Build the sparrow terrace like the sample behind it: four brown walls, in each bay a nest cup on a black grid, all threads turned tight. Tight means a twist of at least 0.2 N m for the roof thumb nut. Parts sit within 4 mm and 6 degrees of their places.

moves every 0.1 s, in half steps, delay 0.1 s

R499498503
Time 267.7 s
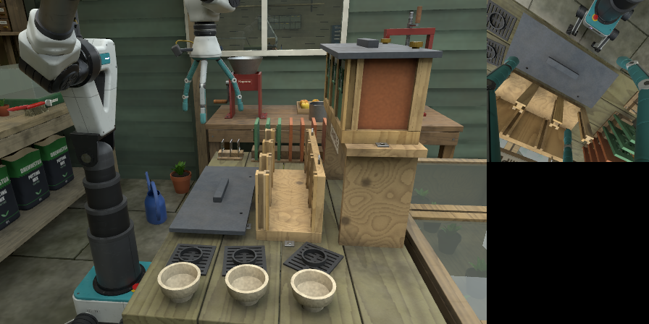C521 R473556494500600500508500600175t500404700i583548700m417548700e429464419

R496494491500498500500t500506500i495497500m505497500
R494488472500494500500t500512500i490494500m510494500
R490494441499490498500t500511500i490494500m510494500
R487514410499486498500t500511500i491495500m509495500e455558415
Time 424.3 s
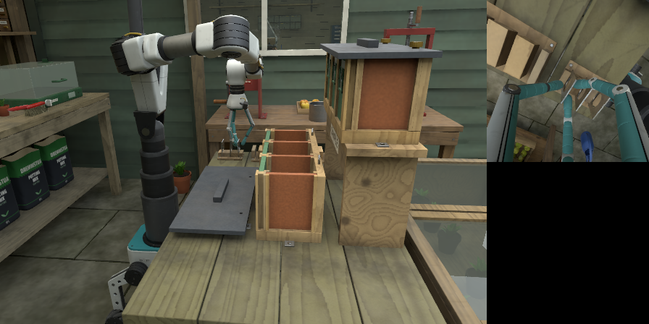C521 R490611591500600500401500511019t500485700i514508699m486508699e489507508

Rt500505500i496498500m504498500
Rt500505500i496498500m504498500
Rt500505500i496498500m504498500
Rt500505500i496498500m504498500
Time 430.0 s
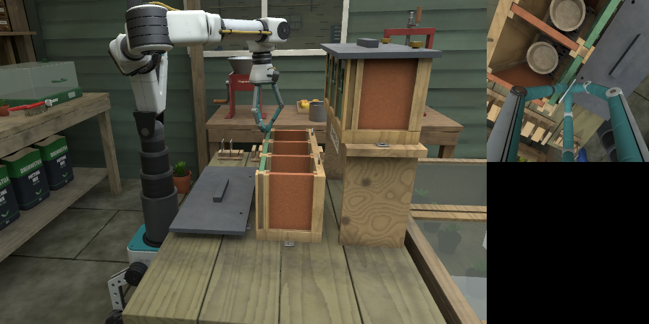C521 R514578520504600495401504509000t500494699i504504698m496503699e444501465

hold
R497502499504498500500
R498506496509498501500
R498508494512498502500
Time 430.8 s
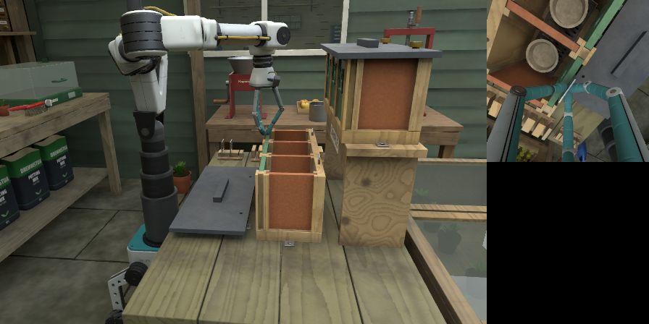C521 R514579519503600502400503508000t500492699i505504699m495504699e441503463

Rt500499500i502501500m499501500
Rt500498500m498501500
Rt500494500i505502500m494502500
Rt500487500i511505500m489505500
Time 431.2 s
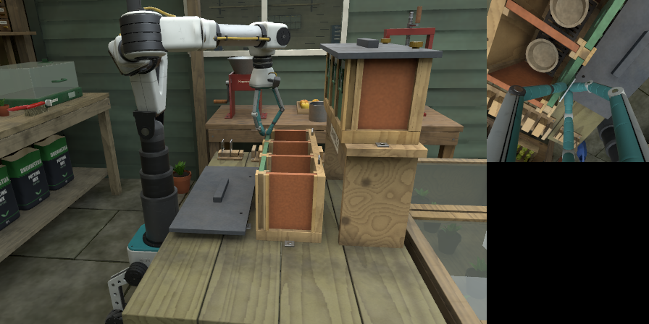C521 R514580519503600503400503508006t500491699i507506699m493506699e441504463

Rt500486500i509504501
hold
R497494503t500499500i502500500
R495476509t500503500i501500500
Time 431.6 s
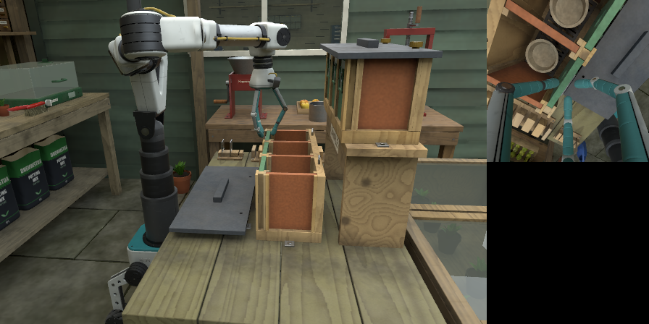C521 R514580519503600503400503508030t500476699i517510700m483510700e441504463

R491456519
R476450551
R460458589499500503500e522472515
R446478619e540470527
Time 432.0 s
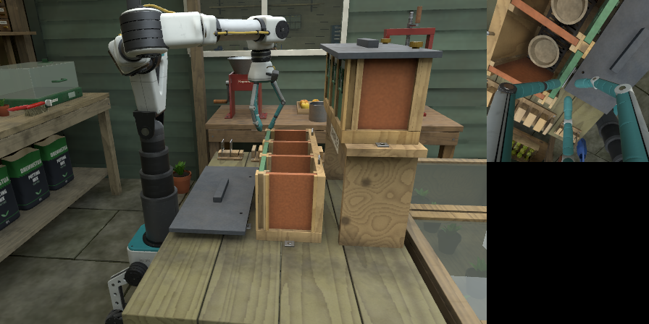C521 R512575523504600503400503508028t500479699i517510699m483510700e441502463

R441496636499502503500e552470534
R438514640499502503500e561476541
R436524640499502503500e568476547
R437530638
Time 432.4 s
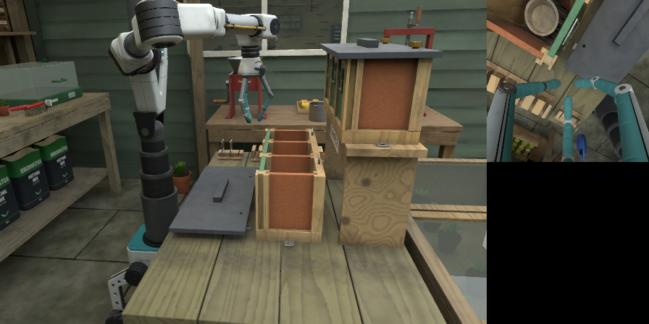C521 R503574543502600502400502509028t500479699i517510699m483510700e449497469

R437536638499502503500
R436542636
R438548635
R439554633501502502500e591496596
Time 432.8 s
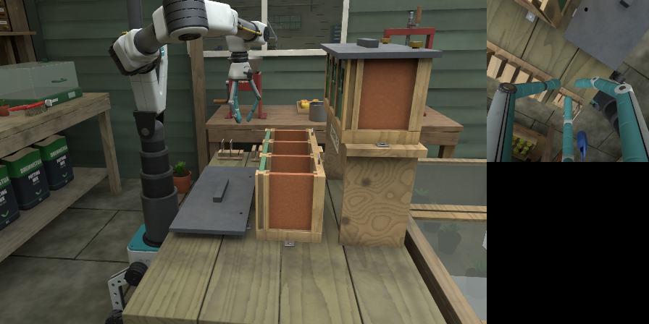C521 R494580564501600500400501509028t500479699i517510699m483510700e463493480

R440562630
R444572622499502503500
R449584609
R462584579
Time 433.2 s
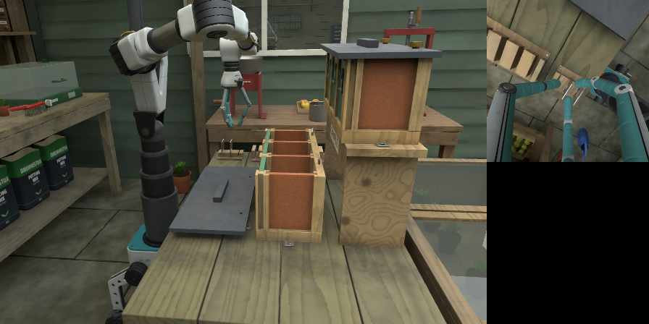C521 R485590584500600500401500510028t500479699i517510699m483510700e478493497

R477576547
R487552521
R494528507
hold
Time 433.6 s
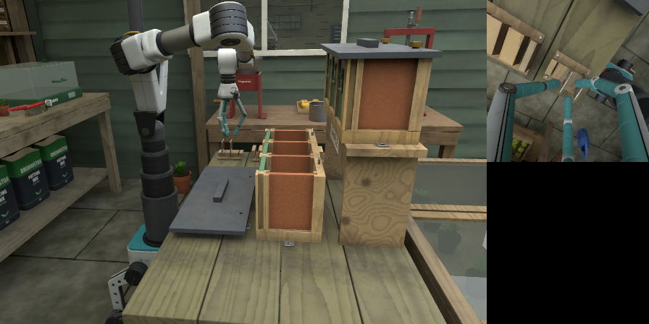C521 R481602592500600500401500511028t500479699i517510699m483510700e487498509

hold
hold
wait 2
R499518503
R499536503e506514504
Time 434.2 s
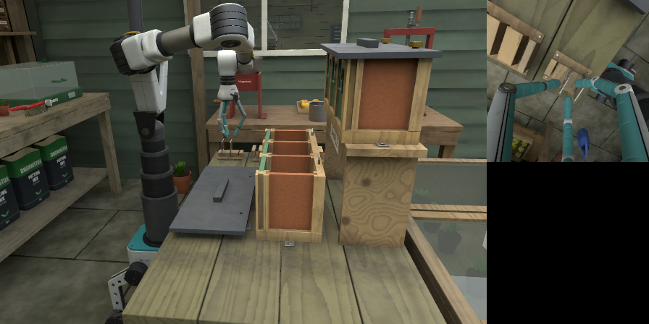C521 R481603592500600500401500511028t500479699i517510699m483510700e487499509

R497550503e510526509
R499548503e509522507
R499534503e505520502
hold
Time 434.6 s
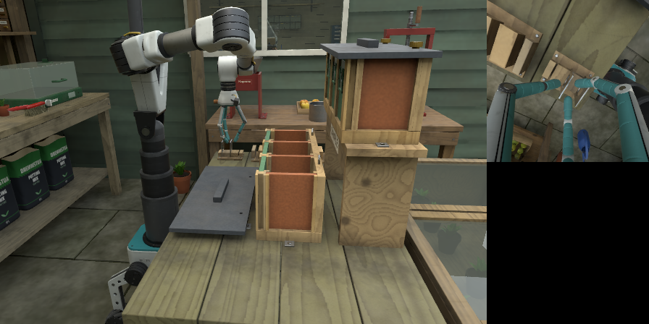C521 R481609592500600500401500511028t500479699i517510699m483510700e489502510

hold
Rt500502500i498499500m502498500
Rt500504500i496498500m504497500
Ri496498500m504497500
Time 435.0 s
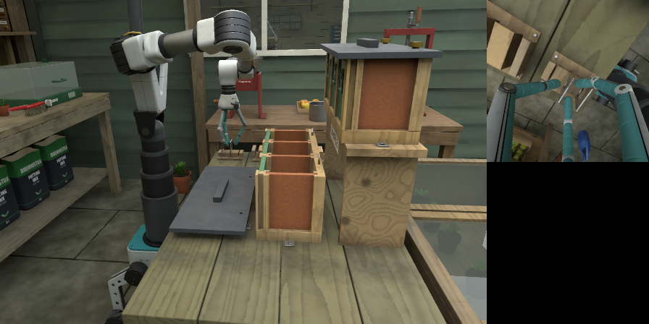C521 R481611592500600500401500511027t500480699i517510699m483510700e489504511

Rt500504500i496498500m504498500
Rt500504500i496498500m504498500
Rt500504500i496497500m504498500
Rt500504500i496497500m504497500
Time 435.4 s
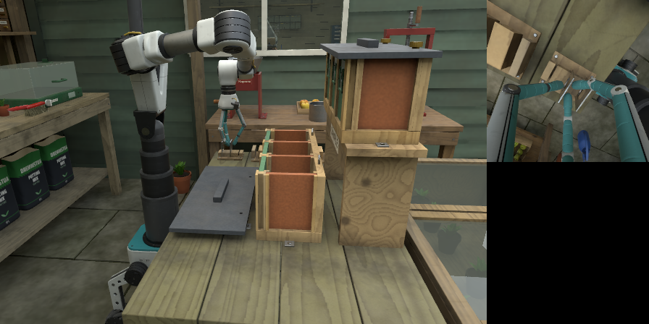C521 R481611592500600500401500511015t500486699i512507699m489507700e489504511

Rt500504500i496498500m504497500
Rt500504500i496498500m504498500
Rt500504500i496498500m505498500
Rt500499500i496497500m501500500
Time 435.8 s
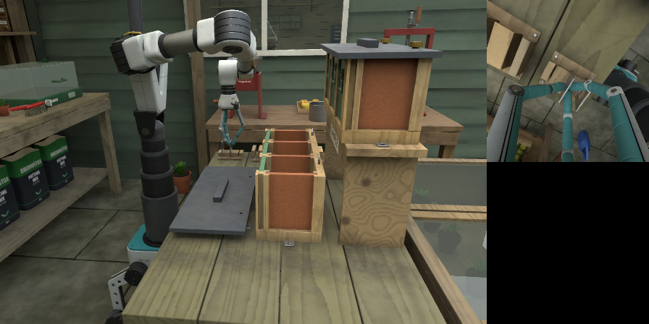C521 R481611592500600500401500511004t500490699i507504700m493504700e489504511

Rt500503499i495497498m505496498
Rt500510496i488493494m512492494
Rt500516494i482489490m520489490
Rt500516494i481489490m520488490
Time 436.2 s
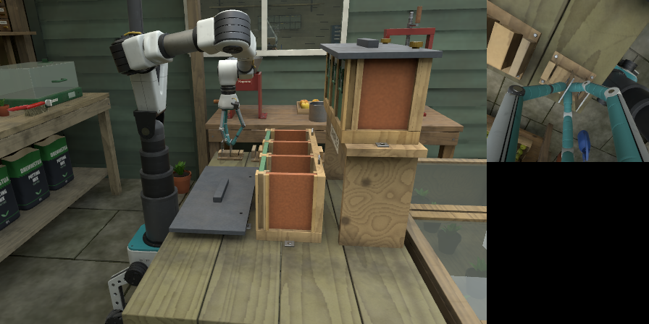C521 R481611592500600500401500511000t500491699i504503699m495503700e489503511

Rm520488490
hold
hold
R496480502
R498460501
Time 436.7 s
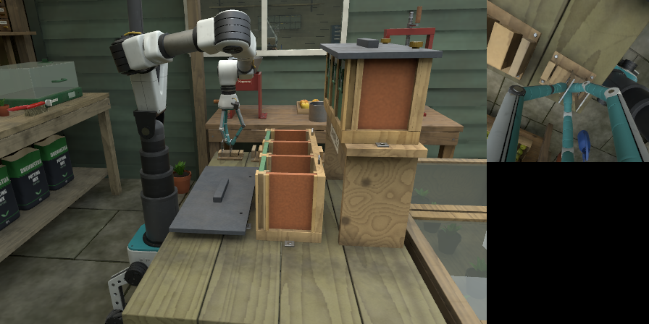C521 R481611592500600500401500511000t500492699i504503699m496502699e489504511

R497440499
R501428493
R506418469497500499500
R513412440496500500500
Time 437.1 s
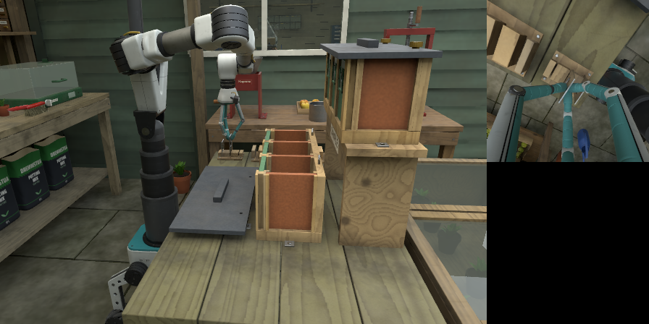C521 R481604591500600500401500510000t500492699i504503699m496502699e488500509

R520412411493500499500
R523418392493500499500e416466395
R526424382493500499500e406472392
R527430375493500499500
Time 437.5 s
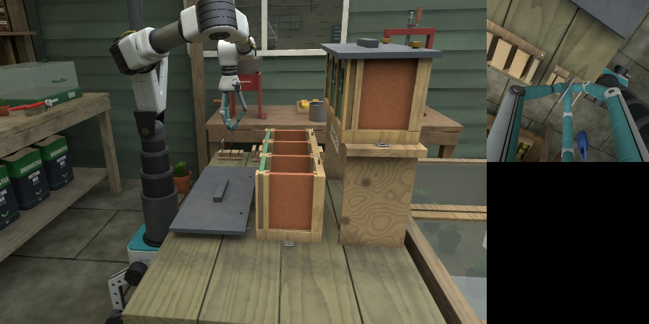C521 R484591579501600498401501511000t500492699i503503699m496502699e478493497

R526434373493500499500
R527438371491500499500
R529442370491500499500
R529444370491500499500e400510423
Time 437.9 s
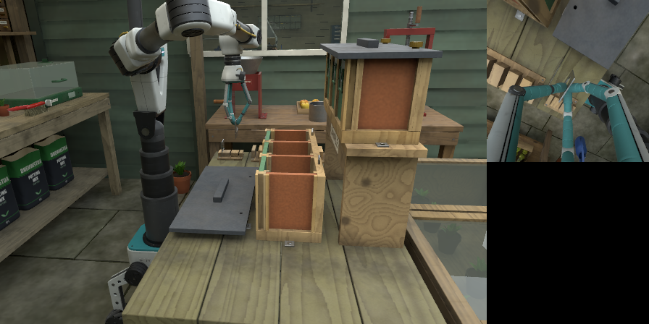C521 R489581559502600495401502510000t500492699i503503699m496502699e463491480

R529446370491500499500e403514431
R528448368491500499500e406516438
R530452367e412522446
R531456365493500499500
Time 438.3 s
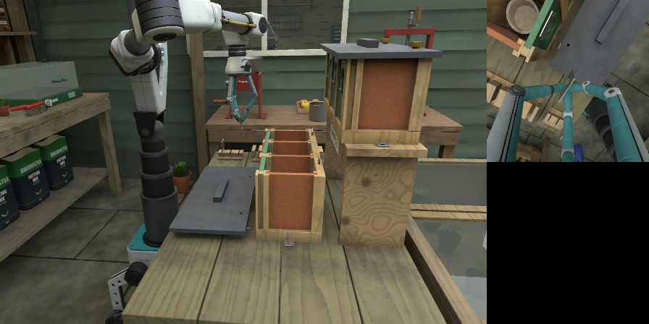C521 R494572538502600491401503510000t500492699i503503699m496502699e448493469

R530460363493500499500
R530462363490500498500
R530468363490500498500
R529476364490500498500
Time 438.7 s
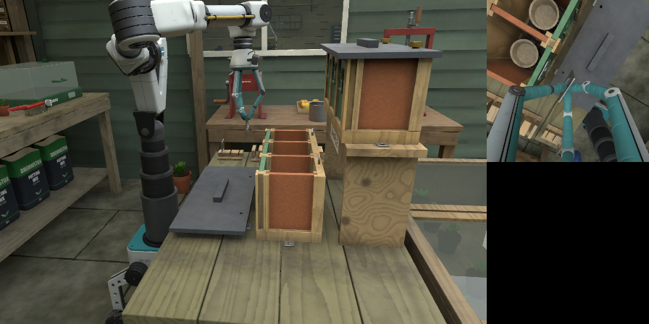C521 R499566516502599488401503510000t500492699i503503699m496502699e435497462

R528496373e450522480
R526516389493500499500e463522485
R526532424
R525538457
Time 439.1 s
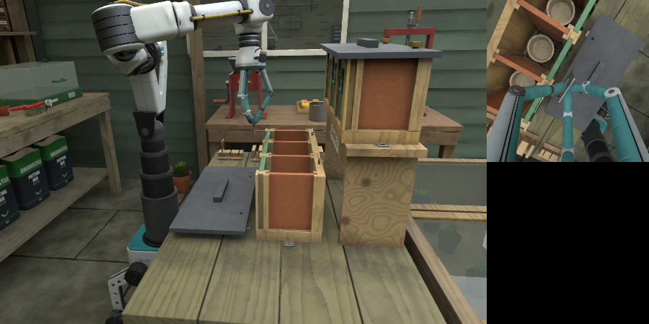C521 R504565495503599484401504510000t500492699i503503699m496502699e428501459

R517530484
R510516498497500499500
hold
hold
